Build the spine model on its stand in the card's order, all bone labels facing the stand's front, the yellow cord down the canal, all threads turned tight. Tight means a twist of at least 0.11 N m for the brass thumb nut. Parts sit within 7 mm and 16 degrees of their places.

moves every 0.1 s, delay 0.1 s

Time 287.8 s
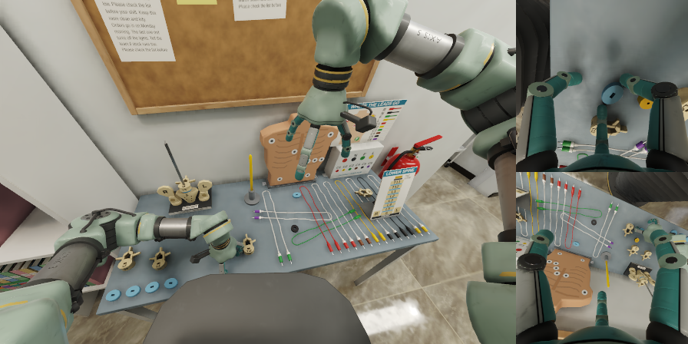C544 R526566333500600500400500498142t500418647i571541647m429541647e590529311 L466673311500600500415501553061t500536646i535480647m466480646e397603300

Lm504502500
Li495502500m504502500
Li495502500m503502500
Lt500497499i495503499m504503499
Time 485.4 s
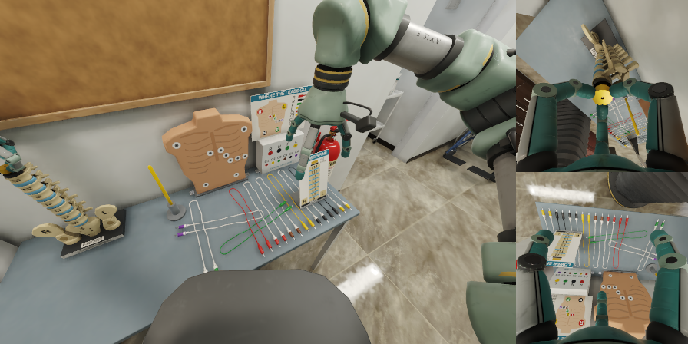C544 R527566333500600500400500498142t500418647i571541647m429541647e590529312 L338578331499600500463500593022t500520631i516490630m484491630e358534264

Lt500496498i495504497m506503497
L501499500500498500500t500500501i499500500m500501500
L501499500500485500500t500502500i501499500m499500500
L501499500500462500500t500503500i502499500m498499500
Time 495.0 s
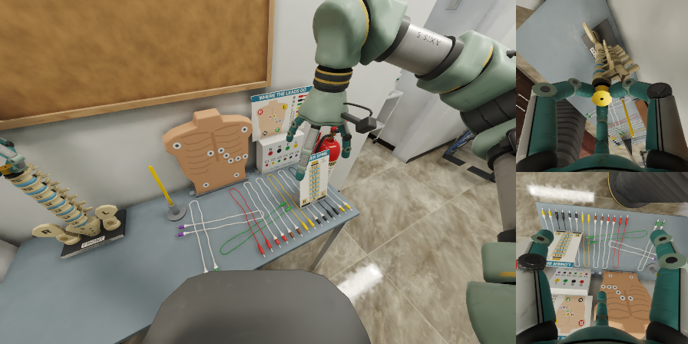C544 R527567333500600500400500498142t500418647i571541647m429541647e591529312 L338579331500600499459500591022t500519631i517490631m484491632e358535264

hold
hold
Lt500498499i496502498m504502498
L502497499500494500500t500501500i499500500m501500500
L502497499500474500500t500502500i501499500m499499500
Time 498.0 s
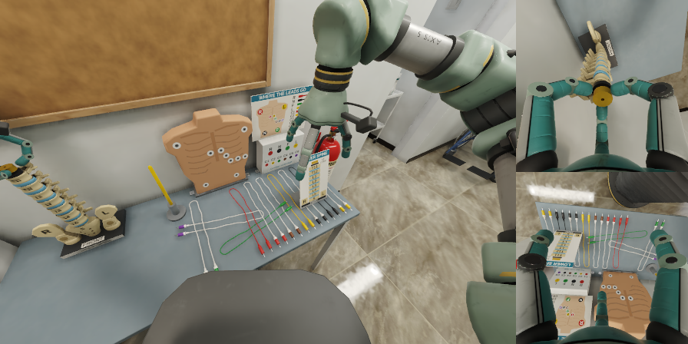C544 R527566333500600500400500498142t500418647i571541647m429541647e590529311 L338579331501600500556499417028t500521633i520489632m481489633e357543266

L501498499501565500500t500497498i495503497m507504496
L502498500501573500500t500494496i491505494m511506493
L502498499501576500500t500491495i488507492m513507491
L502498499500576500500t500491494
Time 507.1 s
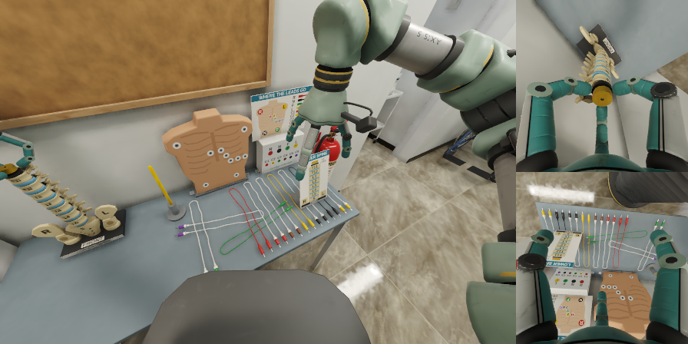C544 R527566333500600500400500498142t500418647i571541647m429541647e590529311 L338579331501600500541500409034t500525632i521487633m478487633e357542266

hold
hold
hold
hold
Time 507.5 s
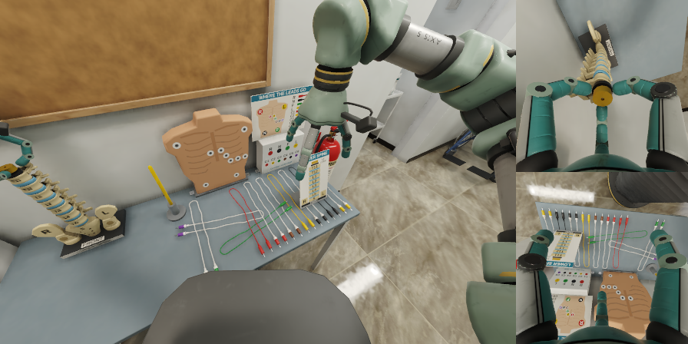C544 R527566333500600500400500498142t500418647i571541647m429541647e590529311 L338579331501600500557500418034t500525632i521487633m478487633e357542266

L502498498500501500500t500495500i496503500m504503500
L502498498500506500500
L502498499500525500500t500495500i496503500m505503500
L501498499500547500500t500500499i498501499m502501499
L501498499500565500500t500496497i493504495m508504495
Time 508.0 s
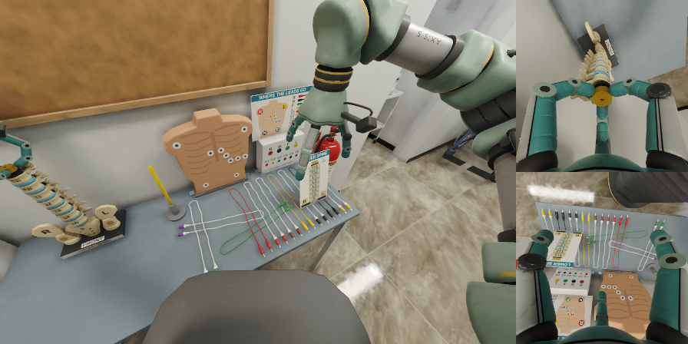C544 R527566333500600500400500498142t500418647i571541647m429541647e590529311 L338579331501600500546500411025t500520632i518490633m482490633e357542266

L501498499501573500500t500491494i488507491m513507490
L502498499501576500500t500489494i485508490m516508489
L502497499501576500500i487508491m514507490
L502497499500577501500t500491495i488507492m513507491
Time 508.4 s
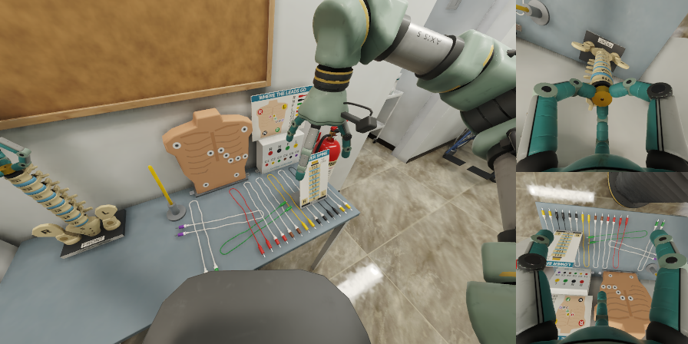C544 R527566333500600500400500498142t500418647i571541647m429541647e591529311 L338579331501600500471500404022t500520631i516491631m483491632e357540266

L502497499500577501500i489507492m513506491
L502497499500577500500t500493496i490506493m512505492
L502497499500577500500i491506494m511505493
L502497499500577500500t500494497m510504494
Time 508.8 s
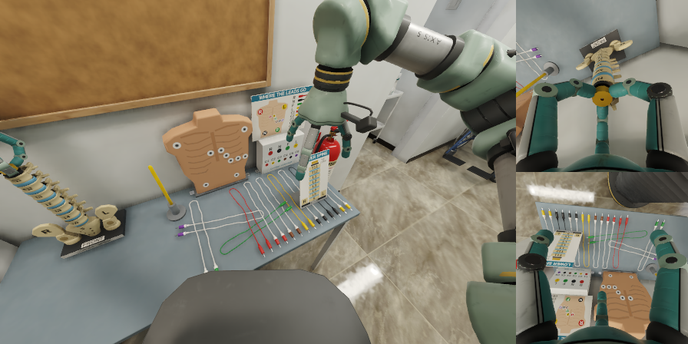C544 R527566333500600500400500498142t500418647i571541647m429541647e591529312 L338579331500600499409500458022t500520631i516491631m483491632e357539265

L502497499501577500500i492505495
L502497499500577500500m509504494
L502497499500576500500t500495497i493505495m509504495
L502497499500576500500m508503495
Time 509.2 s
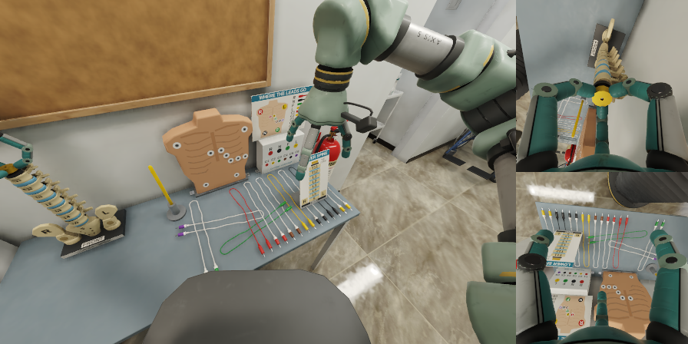C544 R527566333500600500400500498142t500418647i571541647m429541647e591529312 L338579331500600499408500539022t500520631i516491631m483491632e358537265

L502498499500573500500
L502497499500554500500
Lt500496498i493505496m507503496
hold
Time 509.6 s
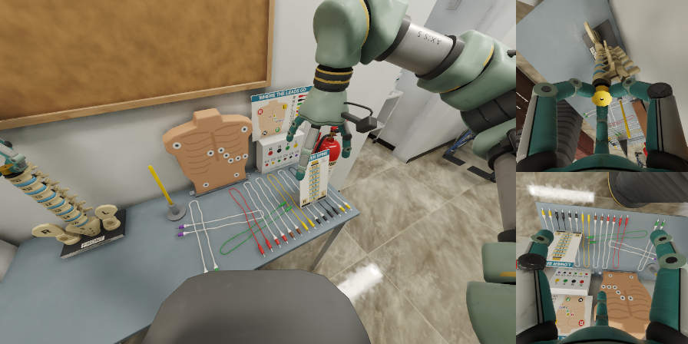C544 R527566333500600500400500498142t500418647i571541647m429541647e591529312 L338579331500600499457500590022t500519631i516491631m484491632e358535264

L502497499501504500500
hold
hold
hold
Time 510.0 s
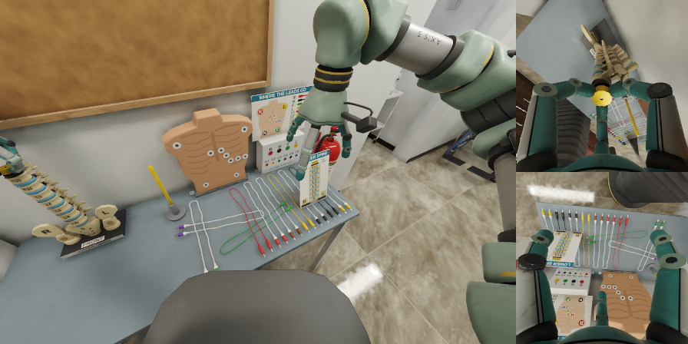C544 R527566333500600500400500498142t500418647i571541647m429541647e591529312 L338579331500600500463500593022t500520631i517491632m484491632e358535264

L502498499500498500500t500498499i496502498m503502498
L502498499500493500500t500500499i499500500m501500500
L502498499500474500500t500502500i501499500m499499500
L502498499500452500500t500503500i502499500m498499500
L502498499500435500500t500504500i503498499m496498499
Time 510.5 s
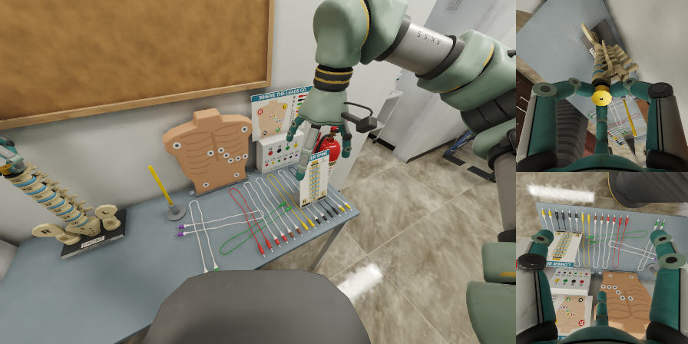C544 R527566333500600500400500498142t500418647i571541647m429541647e591529312 L338579331500600500456500590024t500521631i518490632m483490633e358535264

L501499498500427500500t500503500e501502505
L501499498500424500500m498499500
L501499498500423500500i501499500m498499500
L501498498500423500500t500500501i501499501m499499501
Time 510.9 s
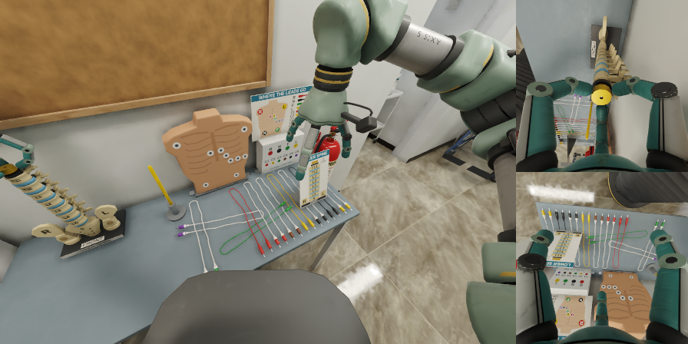C544 R527566333500600500400500498142t500418647i571541647m429541647e590529311 L338579331500600500407500538031t500524631i521489631m480488632e357536264

L501498498499423500500
L501498498500423500500t500500501
L501498498500423500500
L501498499500424500500
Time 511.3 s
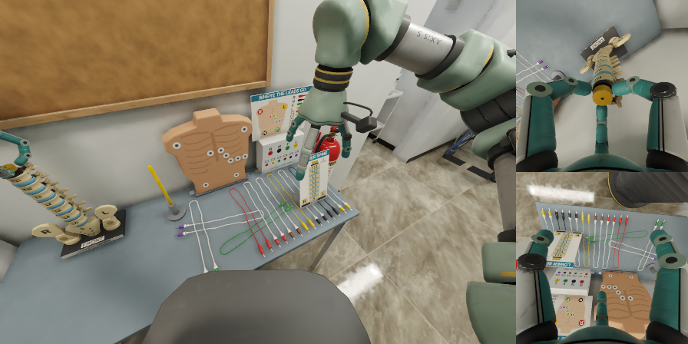C544 R527566333500600500400500498142t500418647i571541647m429541647e590529312 L338579331500600499410500456033t500524632i521488632m479487633e357538265

L501498499500424500500
L501498499500424500500
L502498499500423500500
L502499498500423500500
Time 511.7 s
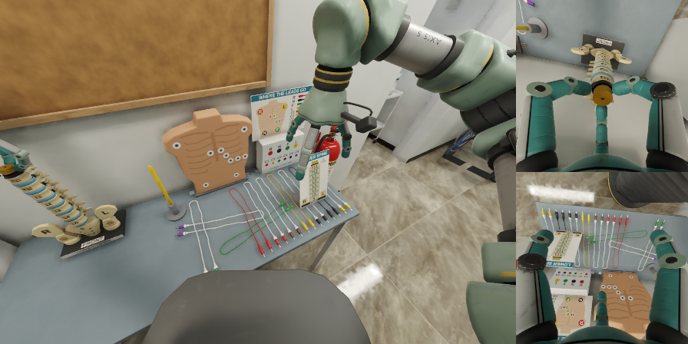C544 R527566333500600500400500498142t500418647i571541647m429541647e590529311 L338579331500600500472500404033t500525633i521488632m479487633e357540266

L502498498500427500500
L501498498500447500500
L501498499500469500500
hold
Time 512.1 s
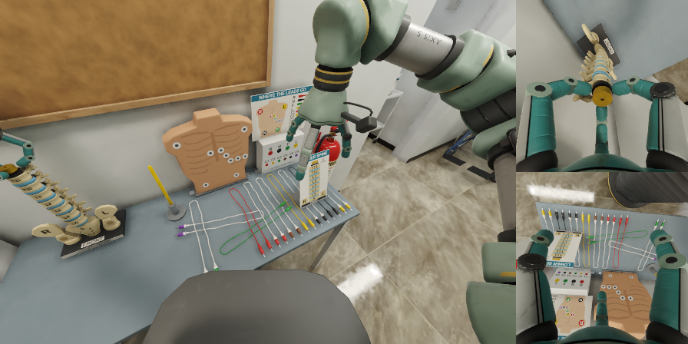C544 R527566333500600500400500498142t500418647i571541647m429541647e590529311 L338579331501600500547500412033t500525633i521488632m479487633e357542266

hold
hold
hold
L502498498500501500500t500495500i496502500m504503500
L501498498500506500500
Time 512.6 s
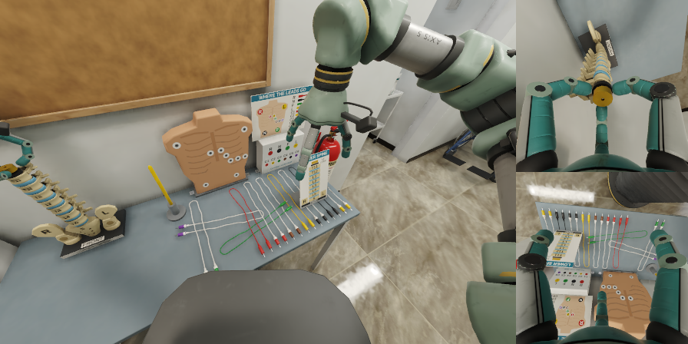C544 R527566333500600500400500498142t500418647i571541647m429541647e590529311 L338579331501600500557500418033t500525633i521488632m479487633e357542266

L501498498500526500500t500495500m504503500
L501498499500548500500t500500499i498501499m502501499
L501498499501565500500t500495496i492505495m508505494
L502498499501573500500t500490494i487508491m514508490
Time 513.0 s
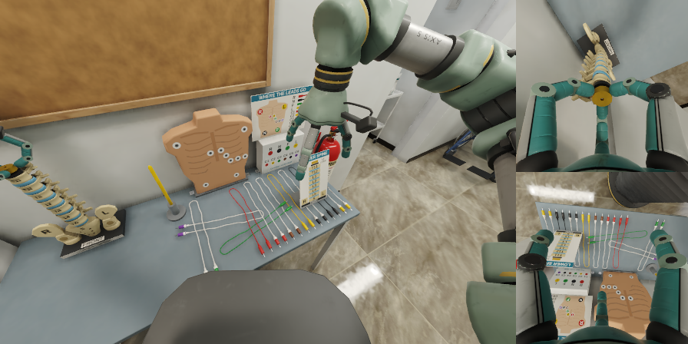C544 R527566333500600500400500498142t500418647i571541647m429541647e590529311 L338579331501600500539499408025t500520633i518490632m482490633e357542266

L502498499501575500500t500488493i486508490m516508489
L502497499500576501500m515507490
L502497499500577501500t500491494i488507492m514506491
L502497499500577500500t500492495i490506493m512506492
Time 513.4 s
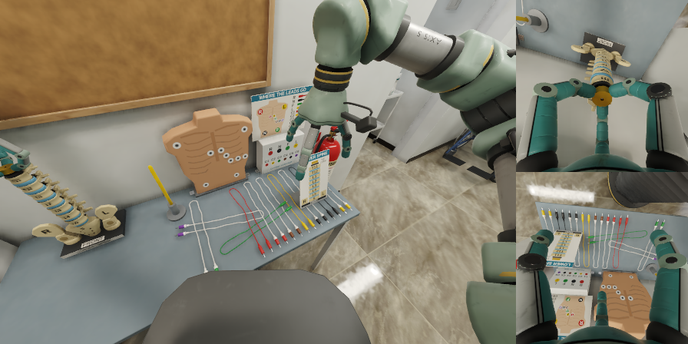C544 R527566333500600500400500498142t500418647i571541647m429541647e591529312 L338579331501600500461500408022t500519632i516491631m483491632e357540265

L502497499500577500500t500493496i491506494m511505493
L502497499500577500500i492505495m510505494
L502497499500577500500t500494496m510504494
L502497499500577500500t500494497i493504496m509504495
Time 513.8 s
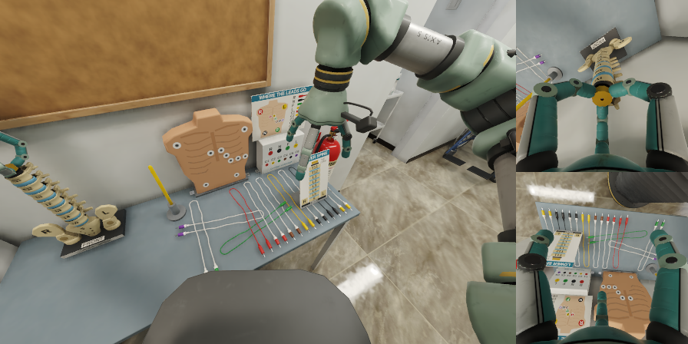C544 R527566333500600500400500498142t500418647i571541647m429541647e591529312 L338579331500600499406500467022t500520632i516491631m483491632e357538265

L502497499500577500500t500495497m508503495
L502497499501576500500
L502497499501577500500i494504496e502492501
L502498499500573500500m507503496
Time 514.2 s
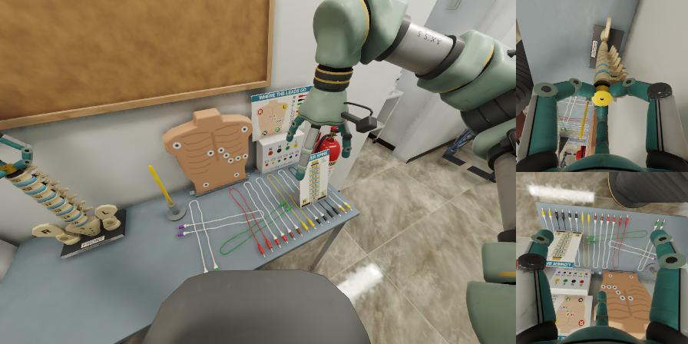C544 R527566333500600500400500498142t500418647i571541647m429541647e591529312 L338579331500600499412500548022t500520632i516491631m484491632e358537265

L502497499500554500500
hold
Lt500496498
hold
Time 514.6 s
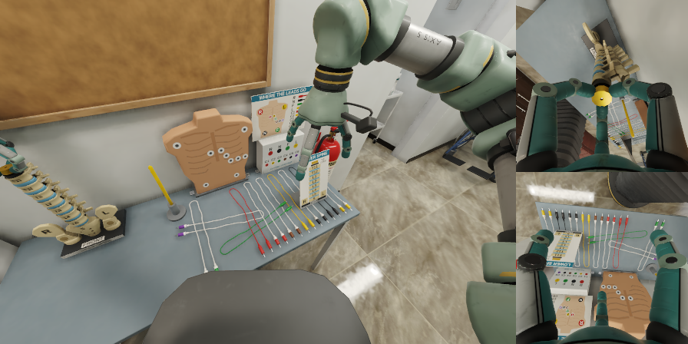C544 R527567333500600500400500498142t500418647i571541647m429541647e591529312 L338580331500600500459500591022t500519632i517491631m484491632e358535264

hold
hold
L502498499t500498499i497502498m503502498
L502498499500494500500t500500499i499500500m501500500
L502498499500475500500t500502500i501499500m499499500
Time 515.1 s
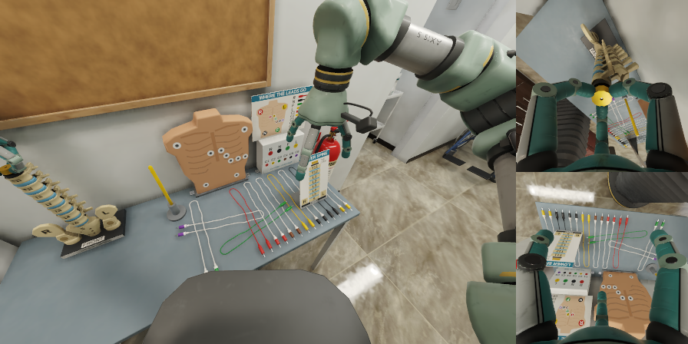C544 R527567333500600500400500498142t500418647i571541647m429541647e591529312 L338579331500600500462500593023t500520632i517490631m484491632e358535264

L502498499500452501500t500503500i502499500m497499500
L502498499500435501500t500504500i503498500m496498500
L502499498500427500500t500503500
L501499498500424500500m498499500
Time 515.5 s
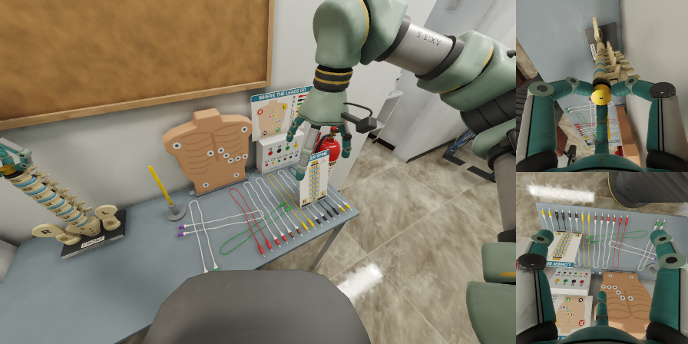C544 R527567333500600500400500498142t500418647i571541647m429541647e591529311 L338579331499600500423500564030t500523632i520489632m481489632e358536264

L500499498500423500500m499499500
L501498498500423500500m499499500
L501498498500423500500t500500501i501499501
L501498498500423500500
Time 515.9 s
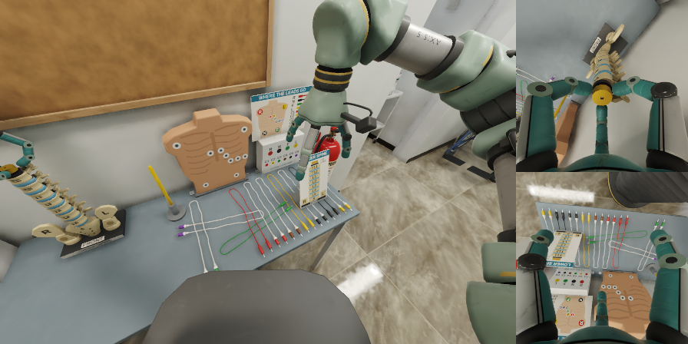C544 R527567333500600500400500498142t500418647i571541647m429541647e590529311 L338579331500600500401500486032t500525632i521488632m479488632e357538265

L501498498500424500500t500500501
L501498499500424500500
L501498499500424500500
L502498499500423500500
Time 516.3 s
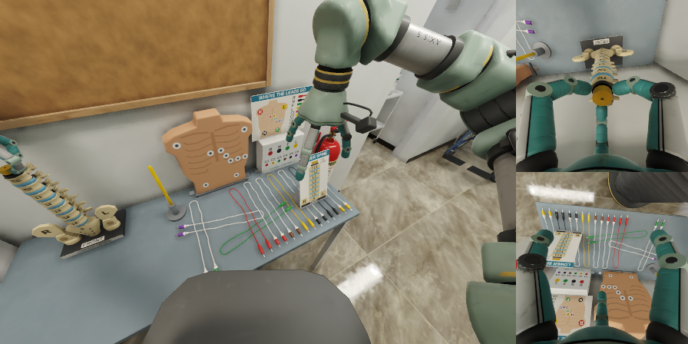C544 R527567333500600500400500498142t500418647i571541647m429541647e590529312 L338579331500600500443500418033t500525633i522488633m479487632e357540265

L502498498500423500500
L502498498500423500500e501503504
L501498498500427500500
L501498499500446500500
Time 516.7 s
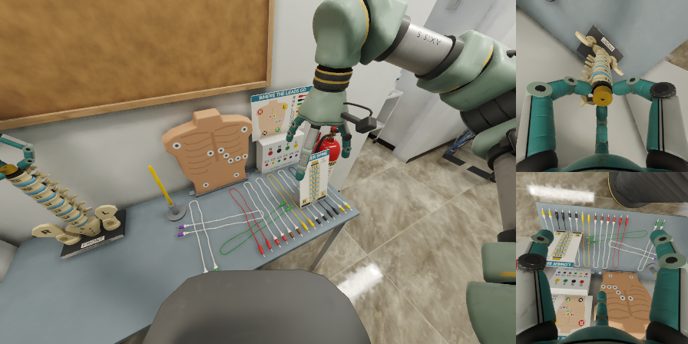C544 R527566333500600500400500498142t500418647i571541647m429541647e590529311 L338579331500600500523500403033t500525633i522488633m479487632e357541266

hold
hold
hold
hold
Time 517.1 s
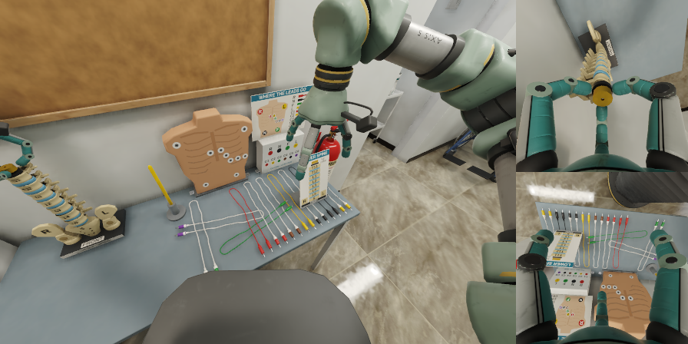C544 R527566333500600500400500498142t500418647i571541647m429541647e590529311 L338579331501600500557500418033t500525633i522488633m479487632e357542266

hold
L502498498500501500500t500495500i496502500m504503500
L502498498500506500500
L501498498500525500500t500495500i495502500m504503500
L501498499500547500500t500499499i497502499m502501499
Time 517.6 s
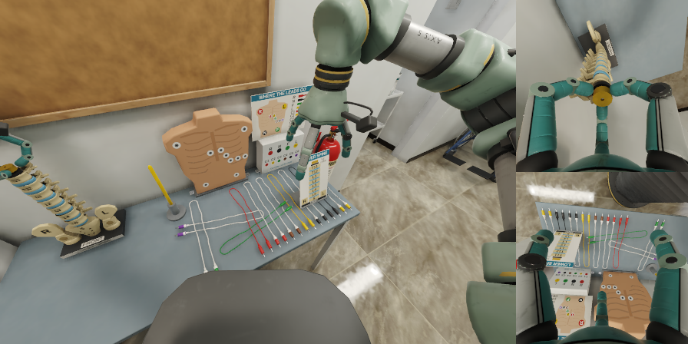C544 R527566333500600500400500498142t500418647i571541647m429541647e590529311 L338579331501600500554500416026t500521633i519489633m482489633e357542266

L501498499500565500500t500495496i492505495m508504495
L501498499500573500500
L501498499500576500500t500494496i493504495m508504495
L501498499501576500500m508504495
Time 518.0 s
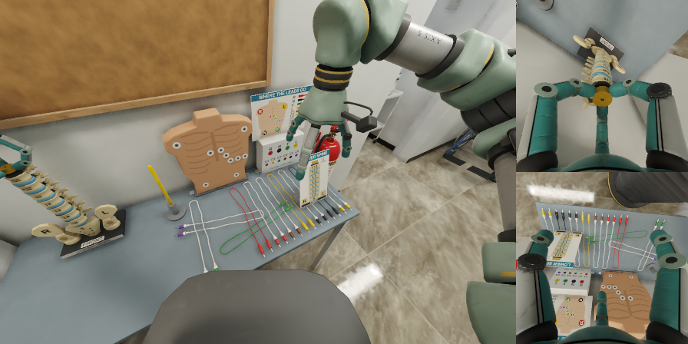C544 R527566333500600500400500498142t500418647i571541647m429541647e590529311 L338579331501600499491499400022t500520632i516491631m483491632e357540266

L502498499501577500500t500494496i492504495
L501497499501577500500m509505495
L501497499500577500500t500493496i491504494m509505494
L502497500500577500500
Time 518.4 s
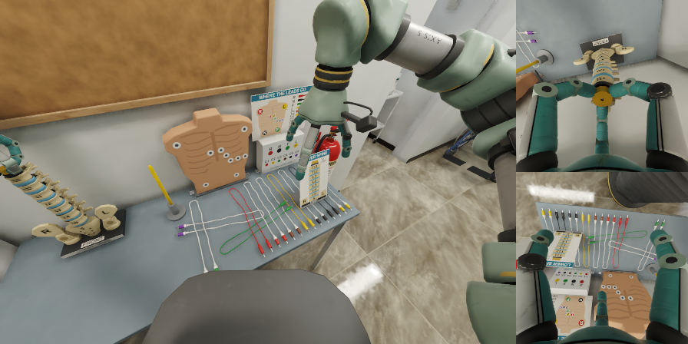C544 R527566333500600500400500498142t500418647i571541647m429541647e590529312 L338579331501600500420500440022t500520631i516491631m483491631e357539265

L502497500500577501500t500494497i492504495m508505495
L502497500500577500500
L502497500500577500500i493503495m507504495
L502497499500577500500t500495497i493503496m507504496
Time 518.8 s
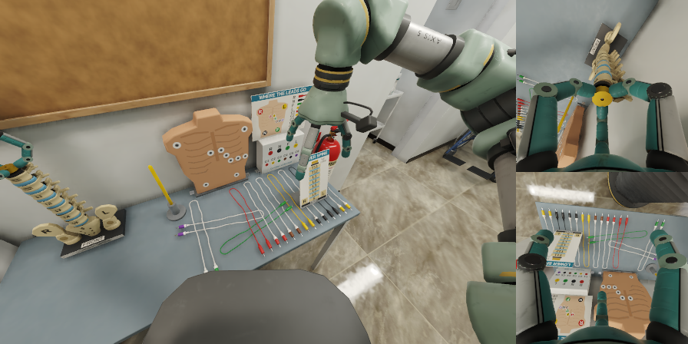C544 R527566333500600500400500498142t500418647i571541647m429541647e590529312 L338579331500600499402500519022t500520632i516491631m483491631e358537265

L502497499501577500500
L502497499501573500500m506504496
L502497499501553500500i494503496
L503497499500531500500
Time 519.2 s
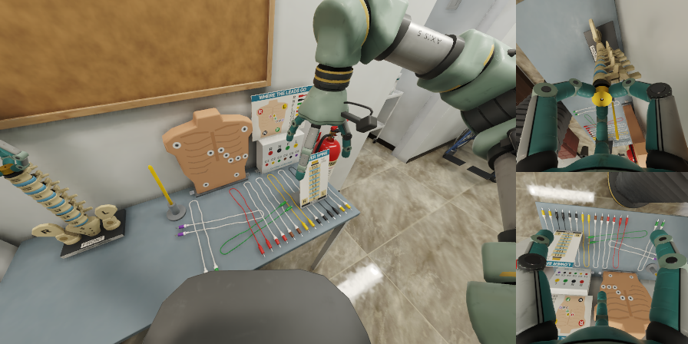C544 R527566333500600500400500498142t500418647i571541647m429541647e591529311 L338579331500600500446500584022t500519632i516491631m483491632e358535264

hold
hold
hold
hold
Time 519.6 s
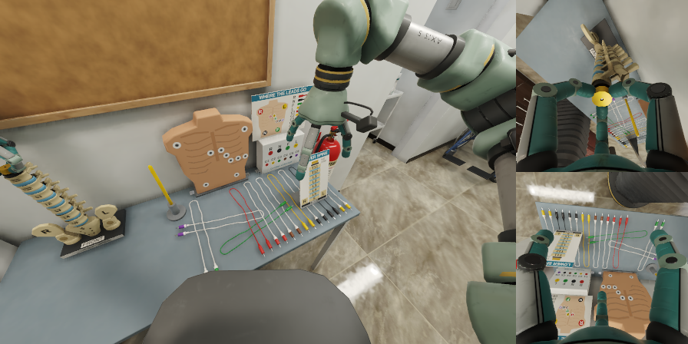C544 R527566333500600500400500498142t500418647i571541647m429541647e591529311 L338579331500600500463500593022t500519632i516491631m483491632e358535264

L502497499500498500500t500498499i497502498m503502498
L502497499500494500500t500499500i499500500m501500500
L502497499500474500500t500502500i501499500m499499500
L502498499500452501500t500503500i502499500m498499500
L502498499500435501500t500504500i503498500m496499500
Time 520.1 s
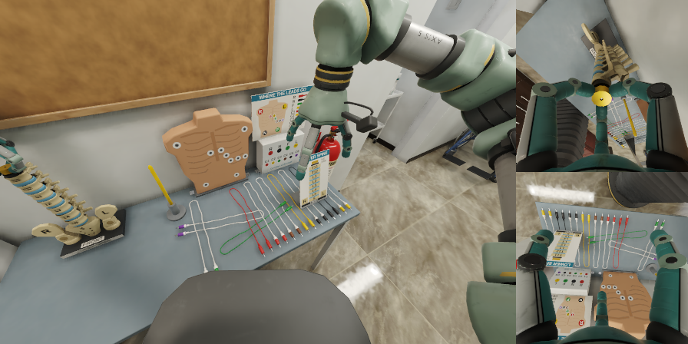C544 R527566333500600500400500498142t500418647i571541647m429541647e591529311 L338579331500600500457500590024t500520632i518490632m483489632e358535264

L502499498500427500500t500503500i501498499m497499500
L501499498500424500500
L501499498500423500500t500501500i501499500m499499500
L501499498500423500500m499499500
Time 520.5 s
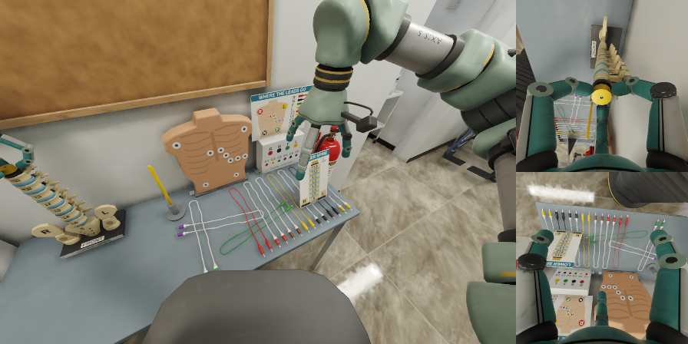C544 R527566333500600500400500498142t500418647i571541647m429541647e590529311 L338579331500600500407500538031t500524632i520488632m480489632e357536265

L501498498500423500500e501502505
L501498498500424500500t500501501i501500501
L501498499500424500500
L502498499500423500500m499500501
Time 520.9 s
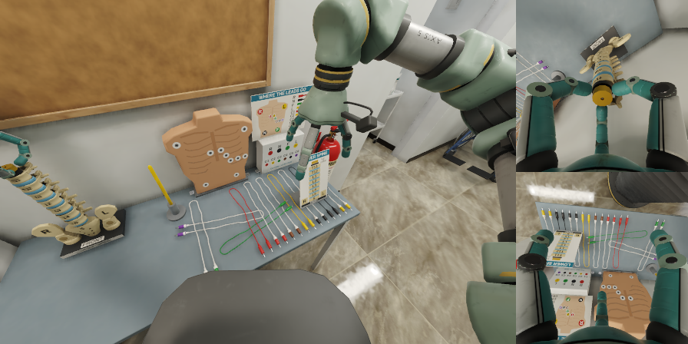C544 R527566333500600500400500498142t500418647i571541647m429541647e590529311 L338579331500600500410500456032t500524632i521488632m479488632e357538265

L501498498500423500500
L501498498500423500500
L501498498500423500500
L502498499500423500500
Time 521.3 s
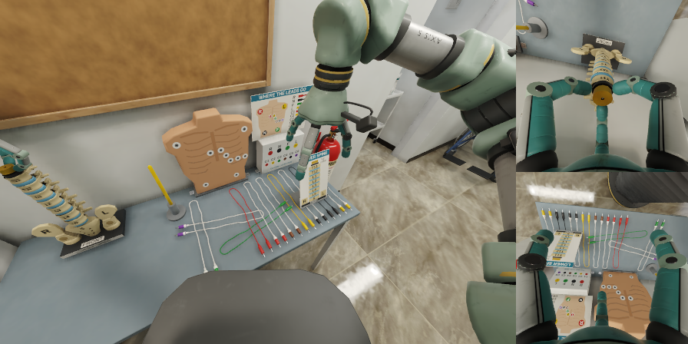C544 R527566333500600500400500498142t500418647i571541647m429541647e590529311 L338579331501600500472500404034t500525633i521488633m478488633e357540265

L502498499500427500500
L502498499500447500500
L501498499500469500500
hold
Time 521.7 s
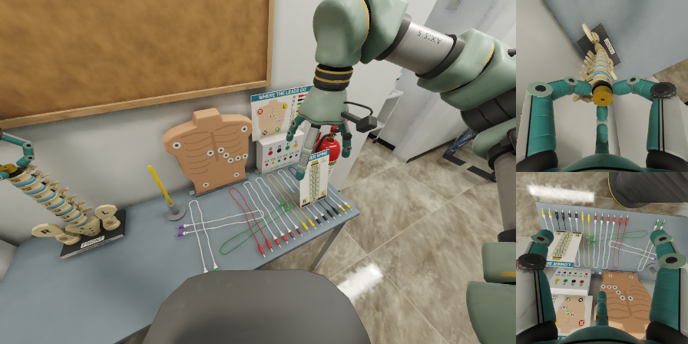C544 R527566333500600500400500498142t500418647i571541647m429541647e590529311 L338579331501600500548500412034t500525633i521488633m478488633e357542266

L501498498
hold
hold
L502498499500502500500t500494500i496502500m505502500
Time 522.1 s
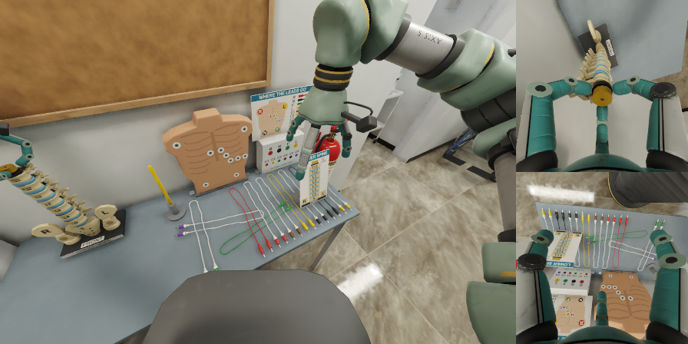C544 R527566333500600500400500498142t500418647i571541647m429541647e590529311 L338579331500600500557500418034t500525633i521488633m478488633e357542266

L502498499500506500500
L502498499500523500500i496502500m505503500
L501498499500542500500t500499499i497502499m503502498
L501498499500558500500t500495496i491505495m509505494
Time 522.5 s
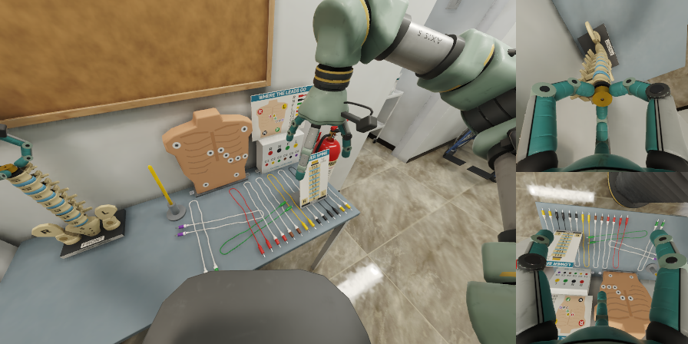C544 R527566333500600500400500498142t500418647i571541647m429541647e590529311 L338579331501600500547500412025t500520633i518490633m482490633e357542266

L501498499500565500500t500490493i487508490m515507489
L501498499500567500500i488507491m513507491
L501497499501568500500t500493496i492505494m510504494
L501497499501569500500
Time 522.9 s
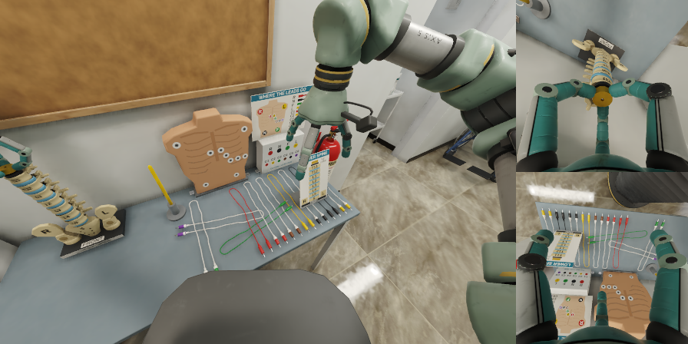C544 R527566333500600500400500498142t500418647i571541647m429541647e590529312 L338579331501600499480500402022t500519632i515490631m482492632e357540266

L502497499500569500500i493507494
L502497499500569500500t500495497i495509495m511499495
L502498499500569500500i497511495m510497495
L502498499500569500500t500496497i499512496m509497496
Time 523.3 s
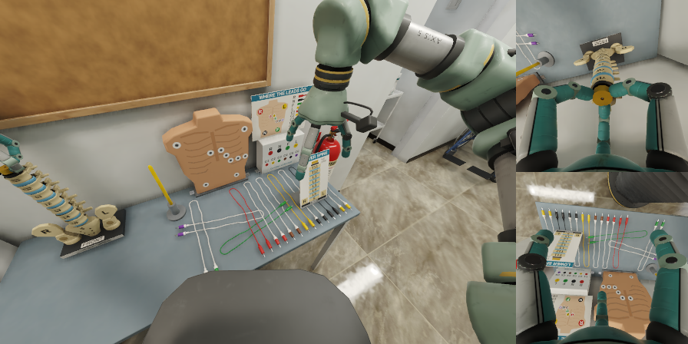C544 R527566333500600500400500498142t500418647i571541647m429541647e591529311 L338579331501600499419500441022t500520632i513486631m484493631e357539265

L501498498500569500500i500513496m506499498
L501498497500569500500i501514496m504499499
L499498496501566501500t500493496m500501501
L499498496501549500500
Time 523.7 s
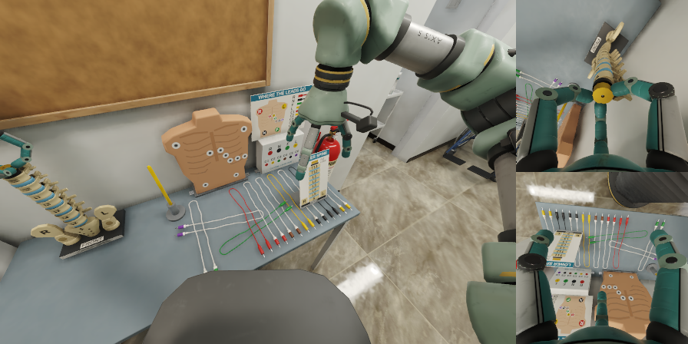C544 R527566332500600500400500498142t500418647i571541647m429541647e590529311 L339579331500600499401500512021t500522632i510484631m489491629e357537265

Lt500491496i503515497m503504498
Lt500492497i504513499m502503499
Lt500493497i506512500m501502499
Lt500494498i507510501m498499502
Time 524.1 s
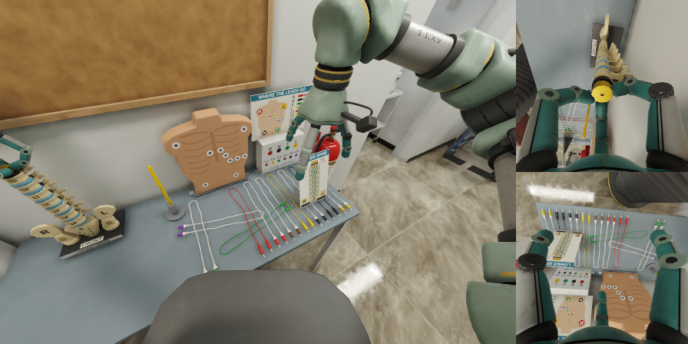C544 R526566332500600500400500498142t500418647i571541647m429541647e590529311 L339579331500600500410500543018t500522633i507485630m489493629e357536264

Lt500495498i508509501m497498502
L498498496500501501500t500491496i506513499m502501499
Lt500486492i501519494m509506493
L498498496500513501500t500482489i497522490m514509489
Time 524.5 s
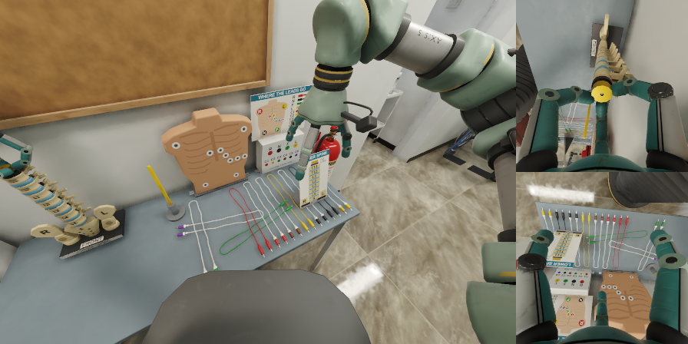C544 R526566332500600500400500498142t500418647i571541647m429541647e590529311 L339579331500600500410500544018t500521633i507484631m488493630e357536264

L498498496500531500500t500483489i498523490m511506491
L498498497500539500500t500485490i499523491m509505493
L498498497500530500500t500485491i501523492m509503494
Lt500488492i501521493m504500498
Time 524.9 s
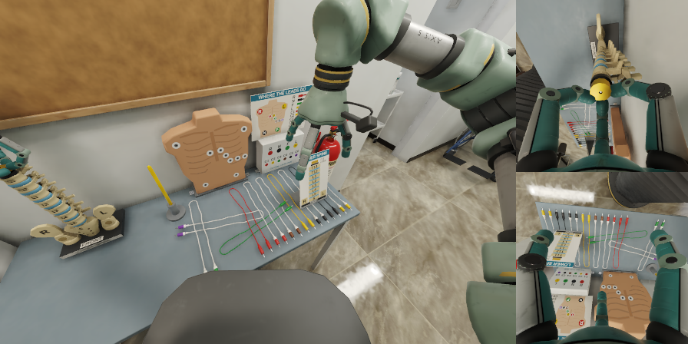C544 R526566332500600500400500498142t500418647i571541647m429541647e590529311 L339579331500600499427500568011t500518632i507487630m493497627e357536264

Lt500490493i502518494m501499500
Lt500491494i503516495m499498501
Lt500492495i503515497m497498503
Lt500494497i501509498m498499502
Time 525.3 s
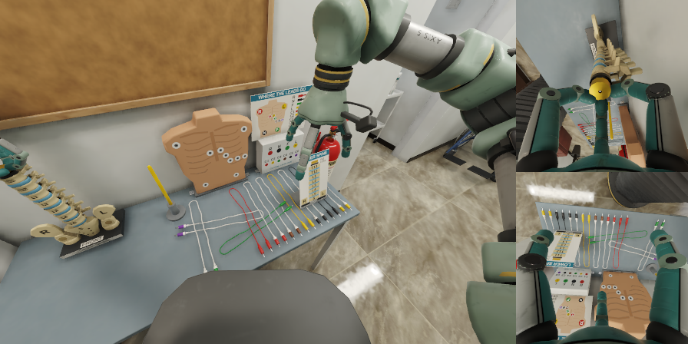C544 R526566333500600500400500498142t500418647i571541647m429541647e590529311 L339579331500600499433501574010t500518632i507487629m494496627e357535264

Lt500498499i500503500m500501500
L497499498t500501500i501500500m501501498
Lt500503499m500500498
Lt500504500i503501500m498499499
